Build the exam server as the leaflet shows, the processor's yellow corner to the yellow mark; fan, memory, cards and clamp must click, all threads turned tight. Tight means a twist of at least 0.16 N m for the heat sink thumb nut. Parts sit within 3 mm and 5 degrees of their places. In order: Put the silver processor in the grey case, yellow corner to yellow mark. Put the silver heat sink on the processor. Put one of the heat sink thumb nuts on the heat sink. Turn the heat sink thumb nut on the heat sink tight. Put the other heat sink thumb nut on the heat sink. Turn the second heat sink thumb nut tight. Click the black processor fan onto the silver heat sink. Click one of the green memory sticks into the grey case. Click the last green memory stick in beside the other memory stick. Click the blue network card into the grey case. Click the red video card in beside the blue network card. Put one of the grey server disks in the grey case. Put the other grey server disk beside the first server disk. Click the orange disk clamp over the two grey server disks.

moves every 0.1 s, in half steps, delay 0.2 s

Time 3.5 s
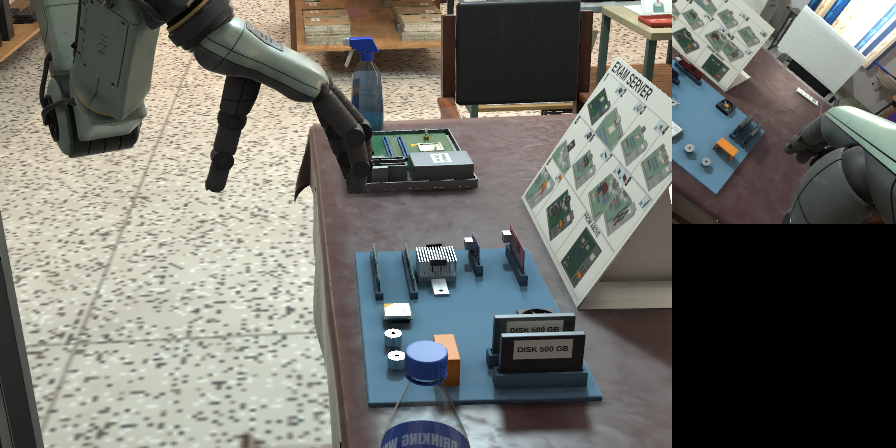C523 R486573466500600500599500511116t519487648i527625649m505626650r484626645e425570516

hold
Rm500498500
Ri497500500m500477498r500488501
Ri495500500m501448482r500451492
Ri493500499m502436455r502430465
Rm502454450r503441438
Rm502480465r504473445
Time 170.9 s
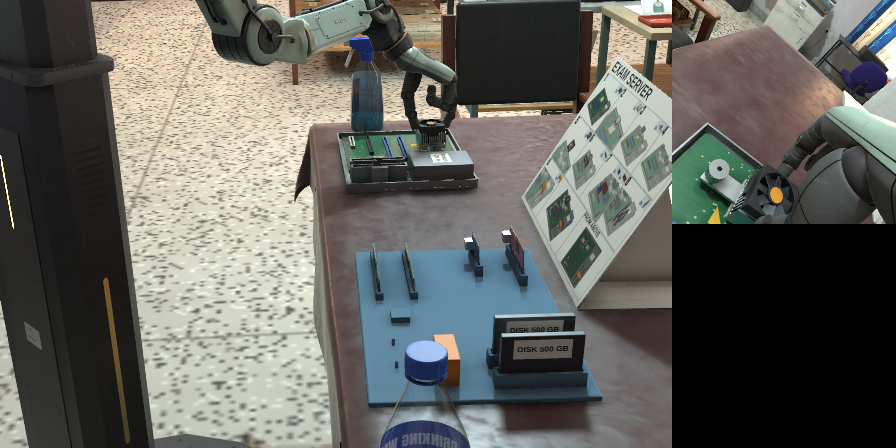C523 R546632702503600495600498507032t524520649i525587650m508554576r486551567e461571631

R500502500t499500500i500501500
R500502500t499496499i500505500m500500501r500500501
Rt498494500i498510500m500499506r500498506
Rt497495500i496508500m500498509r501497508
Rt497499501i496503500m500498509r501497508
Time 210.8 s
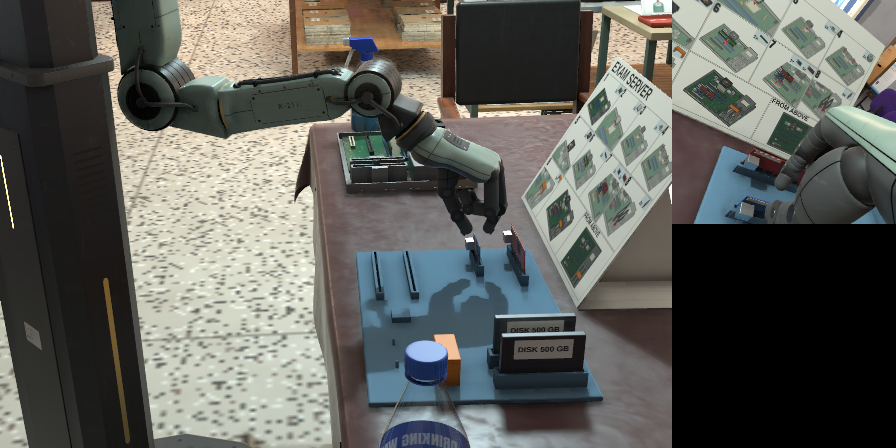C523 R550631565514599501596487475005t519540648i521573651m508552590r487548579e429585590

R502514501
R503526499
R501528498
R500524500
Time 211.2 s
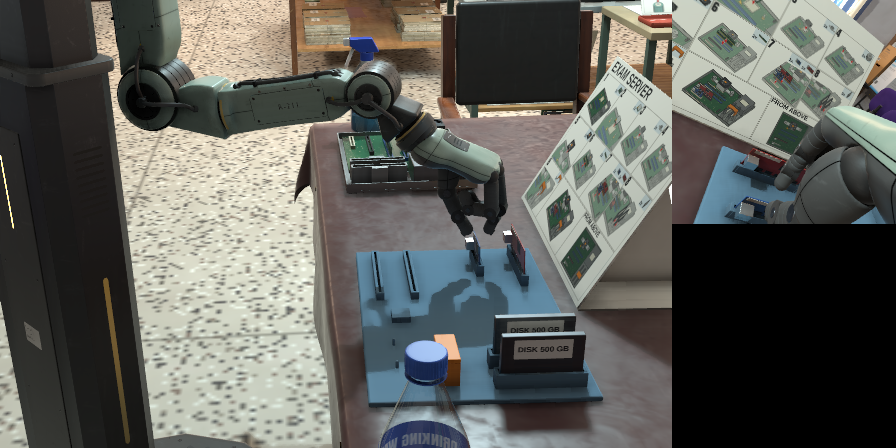C523 R551633566514599501596487475005t519540648i521573651m508552590r487548579e429585590

R499514502
hold
hold
Rt500501501i500497500
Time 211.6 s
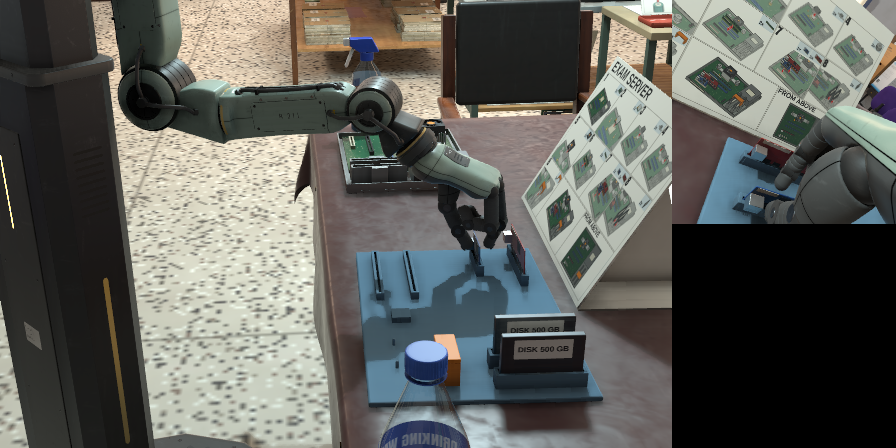C523 R551638566514599501596487475005t519540648i521573651m508552590r487548579e429585590

Rt500504501i500494500
Ri500494500
Rt500506500i501493500
Rt500507499i501494499
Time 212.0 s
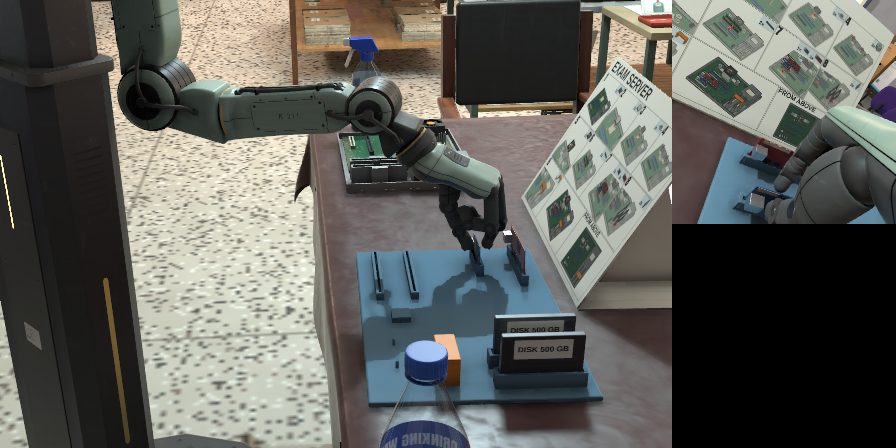C523 R551637566514599501596487475000t519543649i522568651m508552590r487548579e429585590

Rt500506499i501495499
Rt501508497i502491497m500500499
Rt502522491i504476490m500500497r500501497
Rt505535483i507463481m500499496r500500496
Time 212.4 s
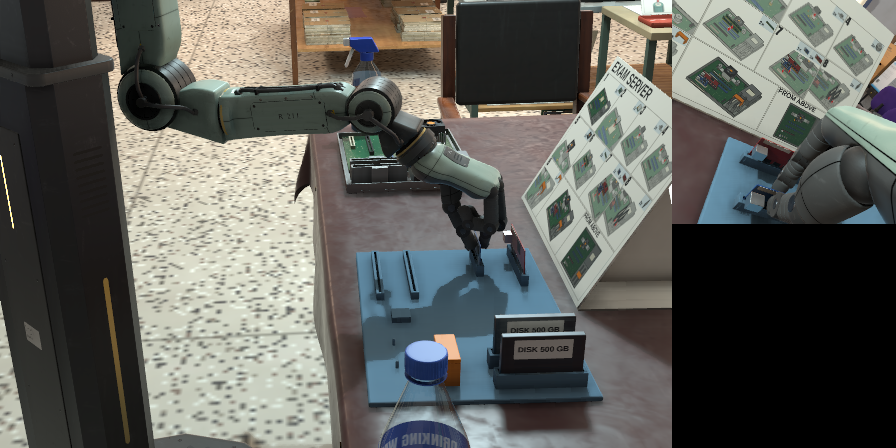C523 R551638566514599501596487475000t519547649i522565651m508552590r487548579e429585590

Rt505538480i507460477m500500496
Rm500500496r500500497
Rm500500496r500500497
Rt507537481m500500496r500500497
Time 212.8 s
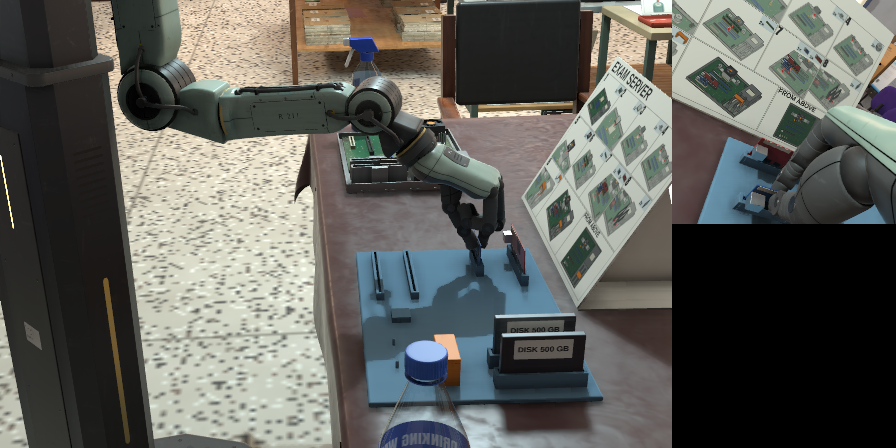C523 R551638566514599501596487475000t519548648i523563650m508552585r487548575e429585590

R500498500m500500496r500501497
R500482500m500500496r500501497
R499466502
R495462518m500501497r500501497
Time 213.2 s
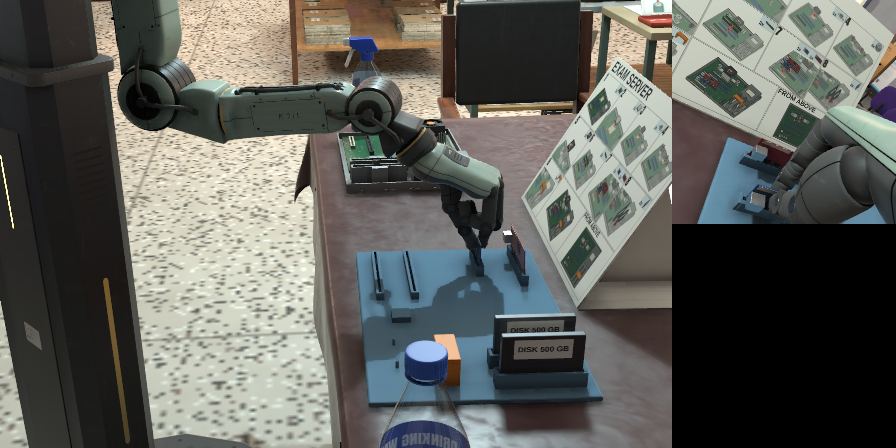C523 R551636566514599501596487475000t519549648i523563650m508552579r486549571e429585590

R488466540
R480470566499500502500
R473474586m500501499r500502499
R470480595
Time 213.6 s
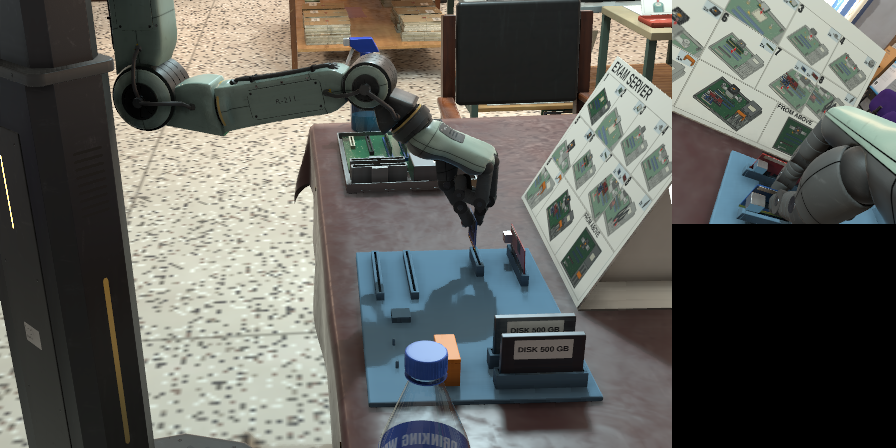C523 R548628574514599500596487475000t519549648i523563650m508553577r486550568e426585591

R471486596
R471490596502498501500
R470490598
R470492598
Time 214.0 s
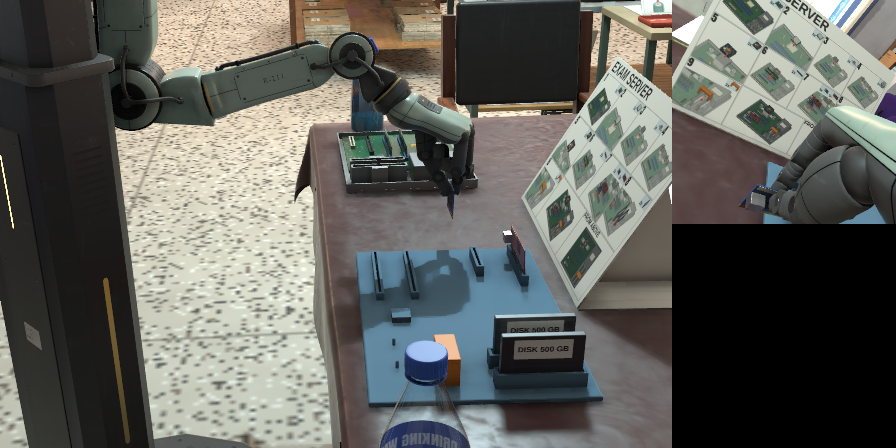C523 R540624598514599499596487475000t519549648i523563650m508554576r486552568e419584589

R470494598502498501500
R469494600
R471496601502498504500
R472496599t508537481
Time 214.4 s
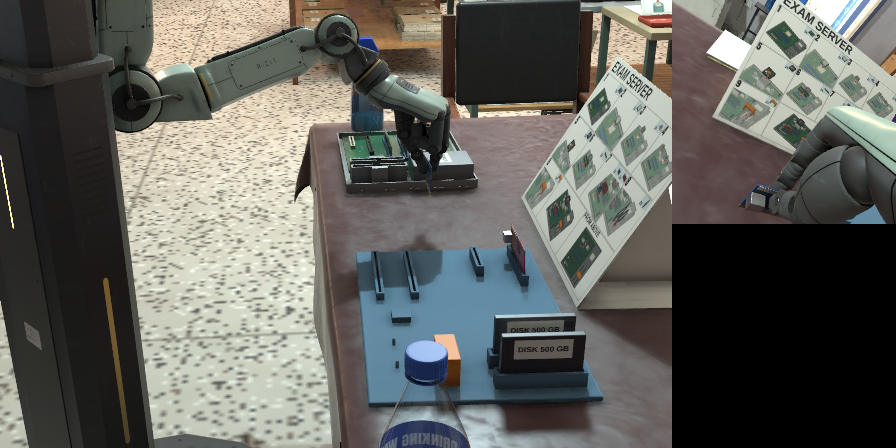C523 R534623617514599499596486475000t519549648i523563650m508554576r486552568e419584585

R472498599
R469500600
R469500600
R472500599501498503500
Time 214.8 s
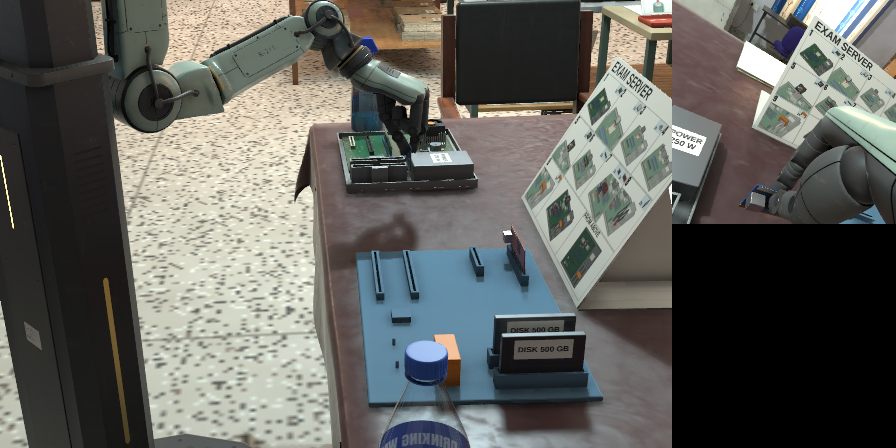C523 R527622639513599500596487476000t519548648i523563650m508554576r486552568e426585587

R471500601
R471502601502498504500
R470502598
R470502598501498503500
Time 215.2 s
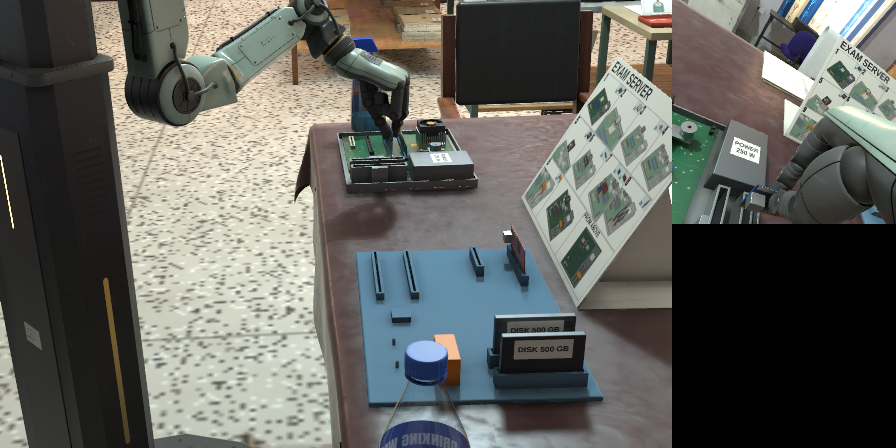C523 R521622662513599500596488476000t519548648i523563650m508554576r486552568e433584596

R470504598
R470506598501498503500
R469508600
R470510598
